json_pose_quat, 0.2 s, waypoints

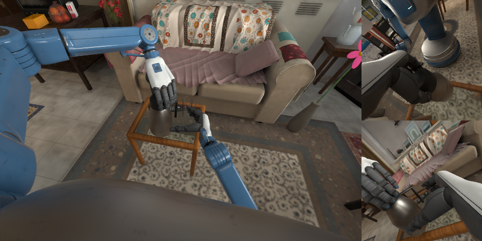R 616 119 191, 33 89 -31, 94 -35 0, 136, tips 21 -16 175, 30 149 177, 6 149 178, -18 150 173, -40 147 146. L 646 247 268, 0 2 -100, 77 64 1, 84, tips 22 -14 177, 30 -119 178, 6 -119 178, -17 -111 173, -39 -115 155. Camera 132 19 763, 63 14 -76, 22 -98 0
{"right": {"position": [0.616, 0.119, 0.191], "rotation": [0.337, -0.664, -0.460, -0.483], "gripper": 0.136, "thumb": [0.021, -0.016, 0.175], "index": [0.030, 0.149, 0.177], "middle": [0.006, 0.149, 0.178], "ring": [-0.018, 0.150, 0.173], "little": [-0.040, 0.147, 0.146]}, "left": {"position": [0.646, 0.247, 0.268], "rotation": [0.003, -0.426, -0.905, -0.007], "gripper": 0.084, "thumb": [0.022, -0.014, 0.177], "index": [0.030, -0.119, 0.178], "middle": [0.006, -0.119, 0.178], "ring": [-0.017, -0.111, 0.173], "little": [-0.039, -0.115, 0.155]}}

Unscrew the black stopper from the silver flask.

{"right": {"position": [0.616, 0.119, 0.192], "rotation": [0.336, -0.664, -0.460, -0.484], "thumb": [0.021, -0.015, 0.175], "index": [0.030, 0.148, 0.177]}, "left": {"position": [0.650, 0.245, 0.272], "rotation": [-0.001, -0.275, -0.962, 0.001], "gripper": 0.069, "thumb": [0.023, -0.048, 0.172], "index": [0.029, -0.099, 0.176], "middle": [0.006, -0.107, 0.176]}}
